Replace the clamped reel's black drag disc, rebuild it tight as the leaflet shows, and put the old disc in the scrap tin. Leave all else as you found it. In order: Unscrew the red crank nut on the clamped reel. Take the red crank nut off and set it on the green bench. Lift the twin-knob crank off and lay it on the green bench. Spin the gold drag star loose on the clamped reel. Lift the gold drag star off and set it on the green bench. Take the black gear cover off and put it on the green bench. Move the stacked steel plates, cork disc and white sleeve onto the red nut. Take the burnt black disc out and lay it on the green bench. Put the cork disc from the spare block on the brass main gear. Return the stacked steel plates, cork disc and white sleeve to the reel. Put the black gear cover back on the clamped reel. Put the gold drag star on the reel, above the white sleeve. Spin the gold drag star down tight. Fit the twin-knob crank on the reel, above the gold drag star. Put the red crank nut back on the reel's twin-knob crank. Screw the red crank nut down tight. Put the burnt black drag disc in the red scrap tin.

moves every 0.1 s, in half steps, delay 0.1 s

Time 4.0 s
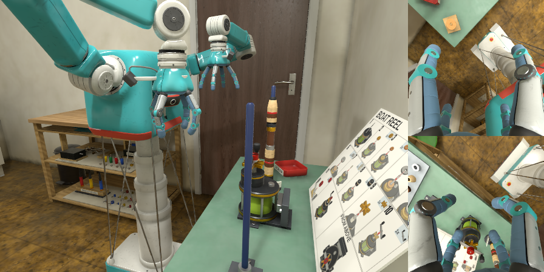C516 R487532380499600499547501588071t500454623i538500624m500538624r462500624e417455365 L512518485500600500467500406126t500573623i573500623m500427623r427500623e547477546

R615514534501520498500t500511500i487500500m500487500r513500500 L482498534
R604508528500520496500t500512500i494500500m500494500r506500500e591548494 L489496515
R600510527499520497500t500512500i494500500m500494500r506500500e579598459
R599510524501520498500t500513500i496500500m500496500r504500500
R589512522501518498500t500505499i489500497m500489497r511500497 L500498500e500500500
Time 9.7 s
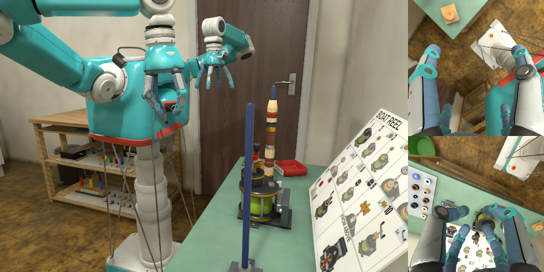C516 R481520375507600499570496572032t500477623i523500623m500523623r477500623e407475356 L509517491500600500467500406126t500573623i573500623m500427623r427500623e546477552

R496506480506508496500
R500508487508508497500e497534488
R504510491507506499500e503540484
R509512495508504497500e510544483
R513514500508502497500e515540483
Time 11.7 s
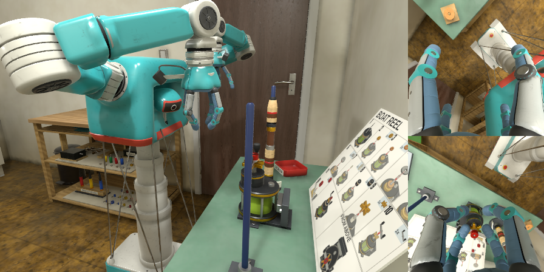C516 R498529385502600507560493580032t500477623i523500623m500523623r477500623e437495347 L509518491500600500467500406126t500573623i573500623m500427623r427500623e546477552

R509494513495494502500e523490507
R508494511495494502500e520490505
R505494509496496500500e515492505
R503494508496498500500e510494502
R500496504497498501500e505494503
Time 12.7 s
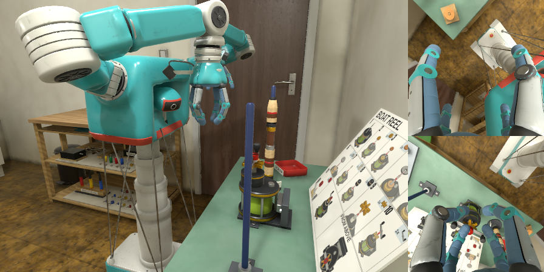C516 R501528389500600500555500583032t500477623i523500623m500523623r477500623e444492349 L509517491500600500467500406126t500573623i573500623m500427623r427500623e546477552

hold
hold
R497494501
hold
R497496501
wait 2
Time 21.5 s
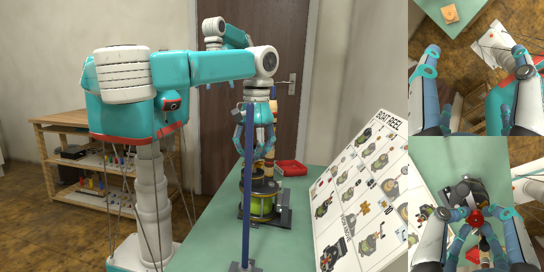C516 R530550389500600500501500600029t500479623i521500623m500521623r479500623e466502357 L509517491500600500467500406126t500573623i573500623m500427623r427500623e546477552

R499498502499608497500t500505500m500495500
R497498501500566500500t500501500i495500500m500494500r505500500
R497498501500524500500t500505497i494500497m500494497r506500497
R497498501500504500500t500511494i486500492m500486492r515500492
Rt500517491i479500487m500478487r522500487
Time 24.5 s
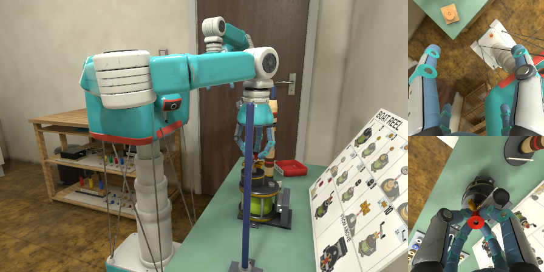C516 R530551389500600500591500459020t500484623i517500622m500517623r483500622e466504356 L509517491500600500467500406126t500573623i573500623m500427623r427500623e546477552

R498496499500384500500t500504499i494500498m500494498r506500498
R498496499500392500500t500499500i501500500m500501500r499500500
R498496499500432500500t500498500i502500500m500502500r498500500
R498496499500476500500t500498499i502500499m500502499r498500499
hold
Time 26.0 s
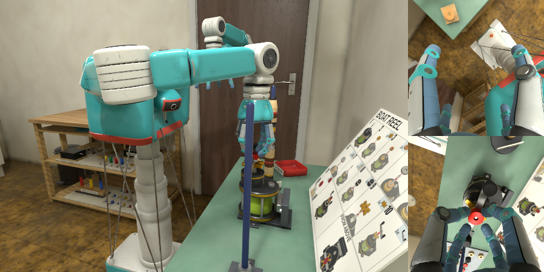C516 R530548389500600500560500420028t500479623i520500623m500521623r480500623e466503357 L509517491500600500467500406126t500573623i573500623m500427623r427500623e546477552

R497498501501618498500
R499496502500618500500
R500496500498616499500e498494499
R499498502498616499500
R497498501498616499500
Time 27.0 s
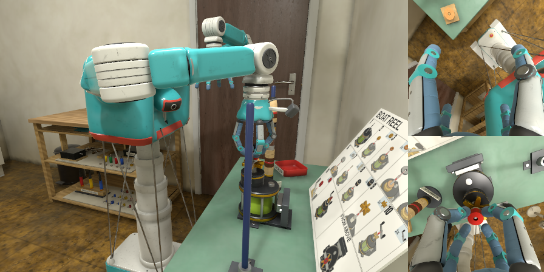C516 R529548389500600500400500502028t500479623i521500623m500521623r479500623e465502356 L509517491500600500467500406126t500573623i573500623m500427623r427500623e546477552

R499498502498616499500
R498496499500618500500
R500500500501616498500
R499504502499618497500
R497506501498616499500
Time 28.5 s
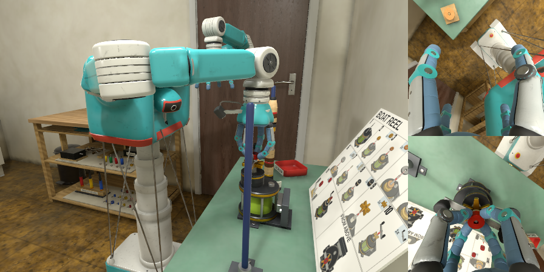C516 R530551389500600500560500580020t500483623i517500622m500517623r483500623e466501357 L509517491500600500467500406126t500573623i573500623m500427623r427500623e546477552

R497496501500426500500
R497496501500394500500
R497496501502386501500
R497496501502382501500
R497496501502382501500
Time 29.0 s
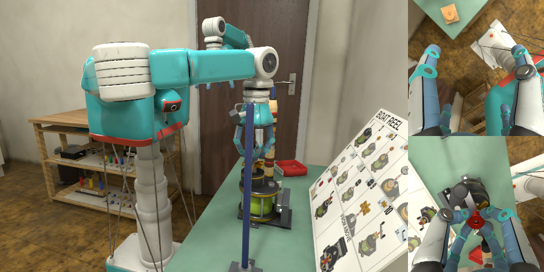C516 R530550389500600500483500599020t500483623i517500622m500517623r483500623e465502356 L509517491500600500467500406126t500573623i573500623m500427623r427500623e546477552

R497496501500384500500
R497496501500384500500t500512494i484500492m500482491r515500492
R497496501500382500500i483500491m500481490r517500491
R497496501502382501500t500513493i482500491m500480490
R497496501501382503500
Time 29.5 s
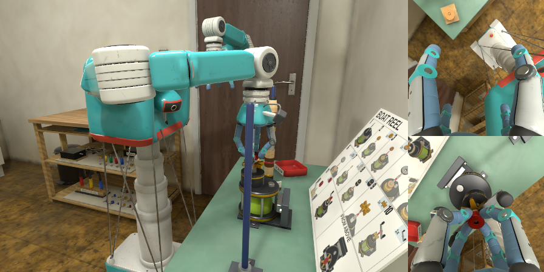C516 R530550389500600500404500528020t500483623i517500622m500517623r483500622e465503356 L509517491500600500467500406126t500573623i573500623m500427623r427500623e546477552

R497496501500384500500
R497496501500382500500t500512494i484500492m501483491r515500492
R497496501502384501500t500511495i485500493m501484492r514500493
R498496499502384501500t500512494i484500492m501483491r515500492
R498496499502382501500t500511495i485500493m501483492r514500493
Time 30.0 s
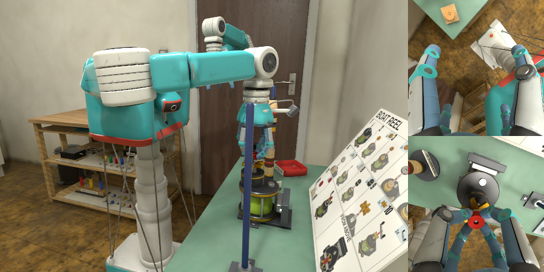C516 R530550389500600500432500427020t500483623i517500622m500517623r483500622e466503356 L509517491500600500467500406126t500573623i573500623m500427623r427500623e546477552

R499496502500382500500m501484492
R499496502500382500500m501484492
R497496501500382500500
R499496502502384501500
R500496500501384503500
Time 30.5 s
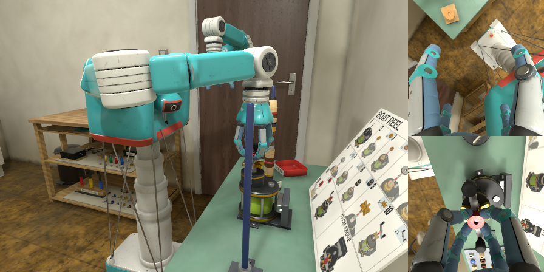C516 R529550389500600500536500407020t500483623i517500623m500517623r483500622e466504356 L509517491500600500467500406126t500573623i573500623m500427623r427500623e546477552

R499496502500382500500
R499496502500382500500
R499496502502384501500
R499496502502384501500t500506498i492500497m500491497r508500497
R499496502500384500500t500501500i499500500m500499500r501500500
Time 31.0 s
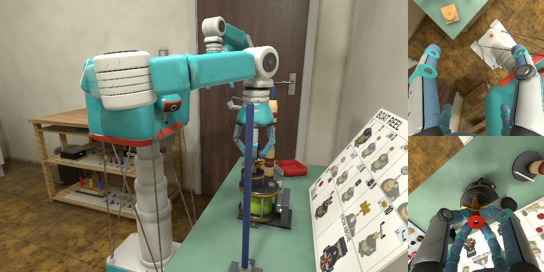C516 R530550389500600500600500491020t500483623i517500623m500517623r483500623e466505356 L509517491500600500467500406126t500573623i573500623m500427623r427500623e546477552

R499496502500410500500t500499500i501500500m500502500r499500500
R499498502500456500500t500498499i503500499m500503499r497500499
Rt500498499r498500499
Ri502500500m500502500
Rt500499500i501500500
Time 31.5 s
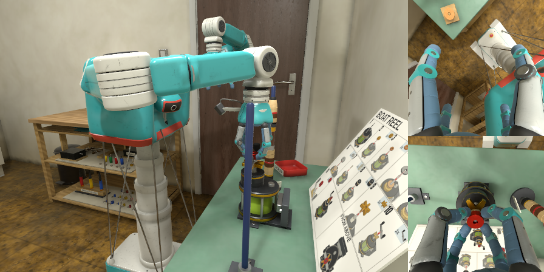C516 R530550389500600500591500542026t500480623i520500622m500520623r480500622e466505356 L509517491500600500467500406126t500573623i573500623m500427623r427500623e546477552

R498494499500526500500e500490500
R498490499500574500500m500501500
R498488499498606499500i501500501
R497488501498616499500r499500501
R497490501500616500500
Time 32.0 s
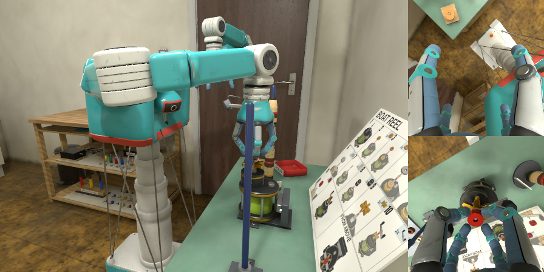C516 R530549389500600500599500484028t500479623i521500623m500521623r480500622e466503357 L509517491500600500467500406126t500573623i573500623m500427623r427500623e546477552

R498494499500616500500
R498496499498618499500
R497498501498616499500
R497498501499616497500
R498498499499616497500
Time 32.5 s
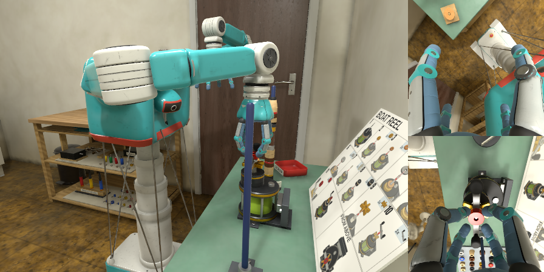C516 R529548389500600500530500405028t500479623i521500623m500521623r478500623e466503357 L509517491500600500467500406126t500573623i573500623m500427623r427500623e546477552

R500496500498618499500e500492500
R499496502498618499500
R499496502498618499500
R497496501501616498500
R497498501501616498500
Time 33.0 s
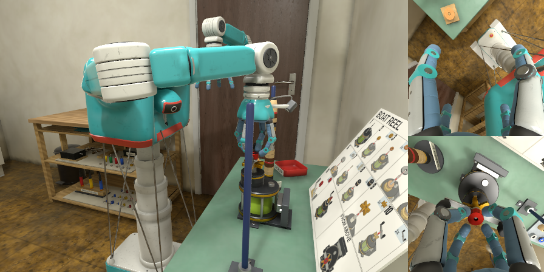C516 R530548389500600500427500431028t500479623i521500623m500521623r478500623e466502357 L509517491500600500467500406126t500573623i573500623m500427623r427500623e546478552

R497498501498618499500
R497498501498618499500
R499496502498616499500
R498496499498616499500
R498498499498616499500e500492500
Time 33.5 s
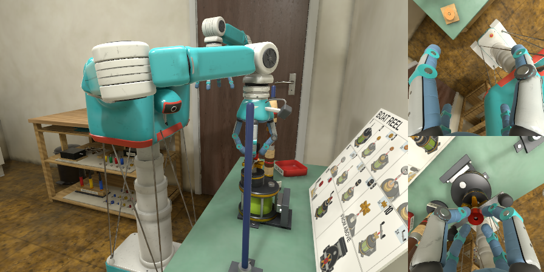C516 R529548389500600500406500534028t500479623i521500623m500521623r478500623e466501356 L509517491500600500467500406126t500573623i573500623m500427623r427500623e546478552

R500500500499618497500
R499502502499618497500
R497504501500616500500
R498506499500618500500
R498506499498618499500t500505500i495500500m500495500r506500500
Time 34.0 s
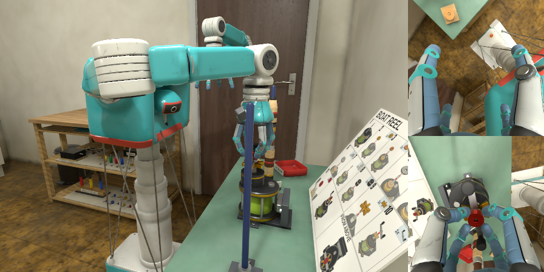C516 R529549389500600500489500599028t500479623i521500623m500521623r478500623e465500356 L509517491500600500467500406126t500573623i573500623m500427623r427500623e546478552

R497502501498616499500
R497498501498590499500t500505500i494500500m500495500r506500500
R497496501500544500500t500500499m500499500r501500500
Rt500506497i491500496m500490496r510500495
Rt500512493i483500490m500482490r519500489
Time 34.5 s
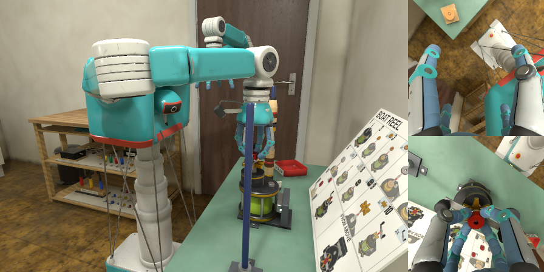C516 R529550389500600500560500580023t500482623i518500624m500519624r481500624e466500357 L509517491500600500467500406126t500573623i573500623m500427623r427500623e546478552

Rt500515493i480500488m500479488r522500488
R500496500501474498500t500511495i484500491m500483491r518500491
R498496499500426500500i485500492m500484492r517500491
R497496501500394500500
R499496502502384501500
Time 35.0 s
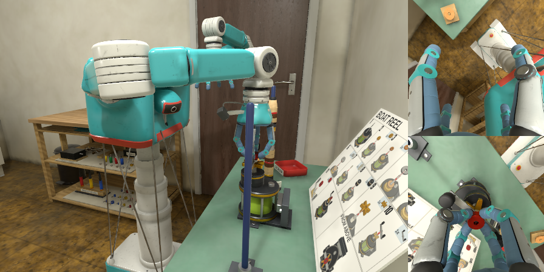C516 R529550389500600500527500596020t500484623i517500623m500517623r483500623e465501356 L509517491500600500467500406126t500573623i573500623m500427623r427500623e546478552

R497496501502384501500
R497496501500384500500
R497496501500384500500
R497496501502382501500
R497496501501382503500
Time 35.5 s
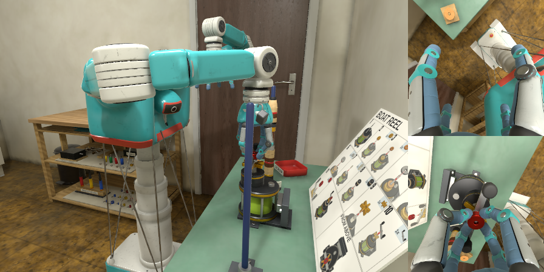C516 R530550389500600500426500567020t500484623i517500623m500517623r483500623e465502356 L509517491500600500467500406126t500573623i573500623m500427623r427500623e546478552

R497496501500382500500t500512494i482500491m500482491r519500490
R497496501502382501500t500514493i480500489m500480489r521500488
R497496501502382501500t500512494i482500490m500482490r519500490
R497496501500384500500t500514493i480500489m499480489r521500488
R497494501500384500500t500512494i482500490m499482490r519500490
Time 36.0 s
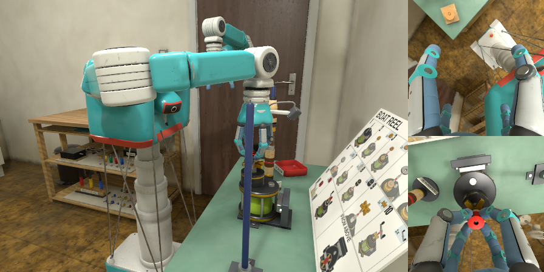C516 R530550389500600500407500463020t500484623i517500623m500517623r483500623e466503356 L509517491500600500467500406126t500573623i573500623m500427623r427500623e546478552

R498496499501382503500t500511494i484500491m499483491r518500490
R498496499501384503500t500513494i481500490m499481490r520500489
R496494498500384500500t500511495i485500492m499484492r517500491
R496496498500384500500m499484492
R498496499502384501500t500512494i482500491m499482491r519500490
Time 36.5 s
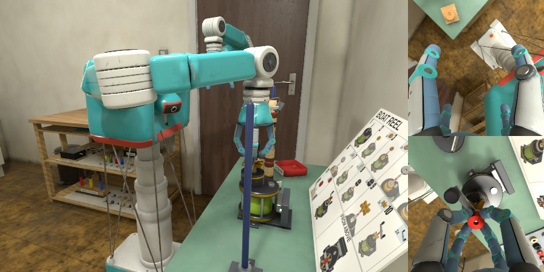C516 R530550389500600500492500400020t500483623i517500623m500517623r483500623e466504356 L509518491500600500467500406126t500573623i573500623m500427623r427500623e546478552

R498496499502382501500t500514493i480500489m499480489r521500488
R498496499500382500500t500515491i478499487m499478487r523499486
R498496499500384500500m499478487
R498494499500384500500t500515492m499478487e500494500
R498494499500382500500m499478487r523499487
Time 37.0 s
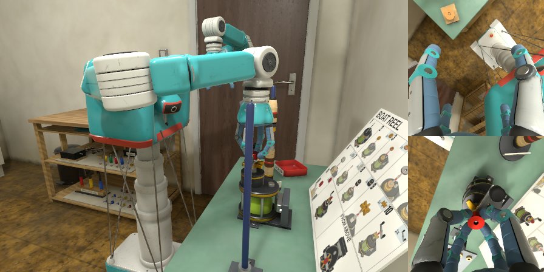C516 R529550389500600500586500449020t500484622i516500623m500517623r483500623e466505356 L509518491500600500467500406126t500573623i573500623m500427623r427500623e546478552

R498494499500384500500t500508497i488500495m500488495r512500495
R498494499502384501500t500500499i499500500m500499500r501500500
R498496499499410502500t500499500i501500500m500501500r499500500
R498496499500456500500t500497499i502500499m500502499r498500499
R498496499500488500500t500498500i502500499m500502499r498500499
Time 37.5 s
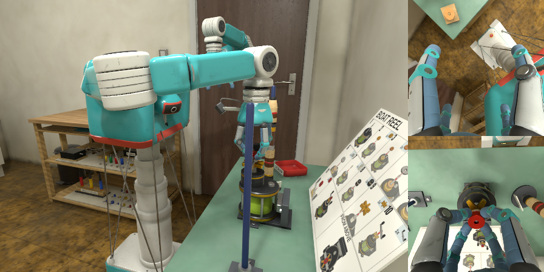C516 R529550389500600500592500540023t500482623i519500624m500519624r482500624e466505356 L509517491500600500467500406126t500573623i573500623m500427623r427500623e546478552

hold
R499498502
R499496502500526500500
R499492502500570500500r499500500
R497488501498602499500t500499500i501500500
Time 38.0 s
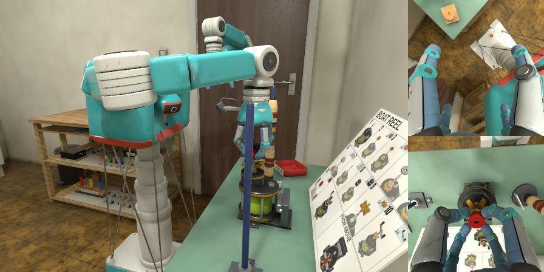C516 R529550389500600500596500527027t500480623i520500623m500521623r480500623e466505356 L509517491500600500467500406126t500573623i573500623m500427623r427500623e546478552

R497488501498612499500
R498490499499612497500
R500494500499612497500r499500500
R499496502498612499500e500492500
R497496501500610500500
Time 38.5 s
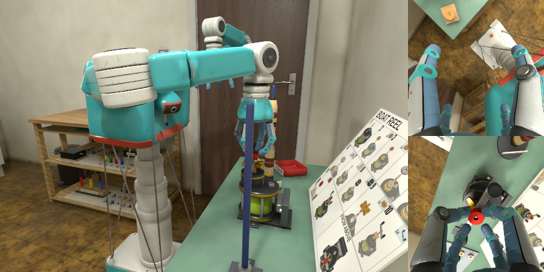C516 R529548389500600500571500430028t500479623i521500623m500521623r479500623e466504356 L509517491500600500467500406126t500573623i573500623m500427623r427500623e546478552

R498496499500612500500
R500496500499612497500
R499498502498612499500
R497498501498612499500
R497498501498614499500
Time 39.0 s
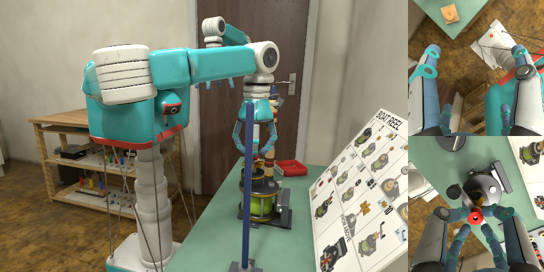C516 R530548389500600500473500404028t500479623i521500623m500521623r479500623e466503356 L509517491500600500467500406126t500573623i573500623m500427623r427500623e546478552

R497498501499614497500
R499496502499612497500
R498498499498610499500e500490500
R498498499500612500500
R497496501500614500500
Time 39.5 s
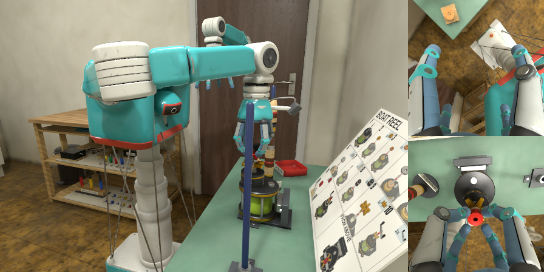C516 R529548389500600500403500478028t500479623i521500623m500521623r479500623e466501356 L509518491500600500467500406126t500573623i573500623m500427623r427500623e546479552

R499496502498612499500
R499496502498612499500
R497500501499612497500
R498504499499612497500
R498506499498614499500
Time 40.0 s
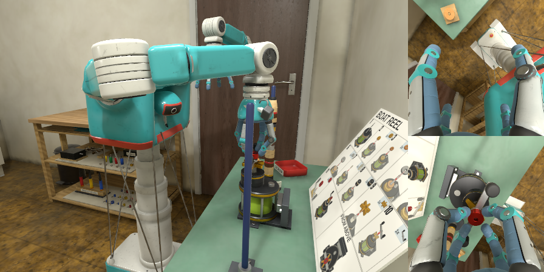C516 R529548389500600500434500575028t500479623i521500623m500521623r479500623e465501356 L509517491500600500467500406126t500573623i573500623m500427623r427500623e546479552

R499506502500612500500
R499504502500612500500t500504500i496500500m500496500r504500500
R497500501498612499500
R497496501498588499500i496500500m500496500r504500500
R497496501500542500500t500499500i495500500m500501500r505500500
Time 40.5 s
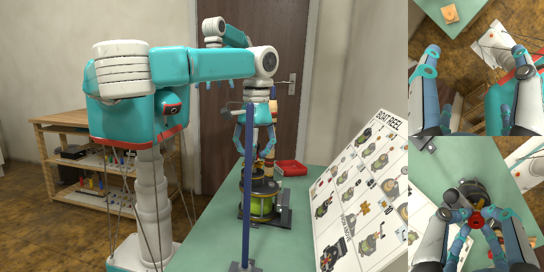C516 R529550389500600500532500595024t500482623i519500623m500519623r481500623e466501356 L509517491500600500467500406126t500573623i573500623m500427623r427500623e546479552

Rt500502499i496500498m500495498r504500498
Rt500509496i488500494m500487494r512500494
Rt500514493i480500489m500479489r520500489
R498498499500474500500t500515492i478500487m500478487r522500487
R500496500500428500500i479500488
R500496500500398500500
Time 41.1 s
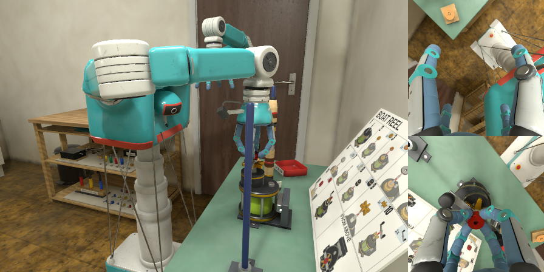C516 R529550389500600500534500594020t500484622i516500622m500517622r483500623e465501356 L509517491500600500467500406126t500573623i573500623m500427623r427500623e546479552

R498496499502390501500m500479488r521500488
R497496501502388501500
R497496501500388500500
R497496501500388500500
R497496501502388501500
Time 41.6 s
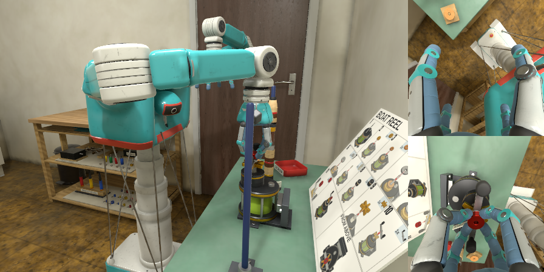C516 R529550389500600500437500578020t500484622i516500622m500517622r483500622e466502356 L509517491500600500467500406126t500573623i573500623m500427623r427500623e546479552

R497496501502388501500
R497496501502388501500
R497496501500386500500
R497496501500386500500
R497496501502386501500
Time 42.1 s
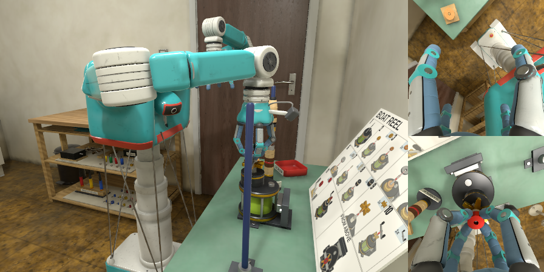C516 R530550389500600500401500483020t500484622i516500622m500517622r483500622e466504356 L509517491500600500467500406126t500573623i573500623m500427623r427500623e546479552

R497496501501388503500
R497496501499388502500
R497496501502386501500
R498496499502388501500
R498498499502388501500
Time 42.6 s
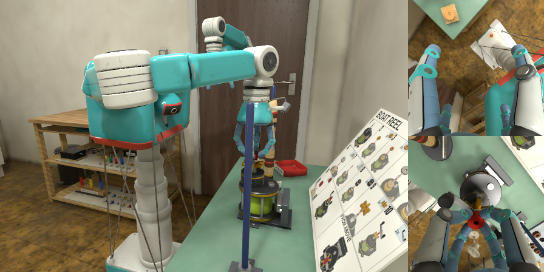C516 R530550389500600500469500405020t500484622i516500622m500517622r483500622e466505356 L509517491500600500467500406126t500573623i573500623m500427623r427500623e546479552

R498498499500388500500
R498496499500388500500e500496500
R498496499500388500500
R498494499502388501500
R498494499502388501500
